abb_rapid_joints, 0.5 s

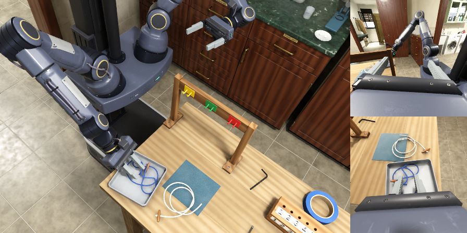R joints -102 -20 -129 122 5 3 124, 462 -366 57, 69 12 -72, 17 -99 0, 30. L joints 33 16 28 109 52 92 52, 342 94 281, -27 -96 -7, -96 27 -11, 110. Torso joints 472. Camera 763 -639 976, -31 48 -82, 77 63 8
T_ROB_R: MoveAbsJ [-102.4,-19.6,-128.5,122.0,4.8,3.4,123.6], vmax, fine, tool0;
T_ROB_R: g_MoveTo 30.0;
T_ROB_L: MoveAbsJ [33.1,16.1,27.6,109.2,51.8,91.6,51.8], vmax, fine, tool0;
T_ROB_L: g_MoveTo 110.0;
Set_torso [472.4];

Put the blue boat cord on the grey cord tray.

T_ROB_R: MoveAbsJ [-63.5,-12.5,-92.2,124.4,12.6,13.5,117.2], vmax, fine, tool0;
T_ROB_L: MoveAbsJ [33.1,16.2,27.6,109.1,51.8,91.5,51.8], vmax, fine, tool0;
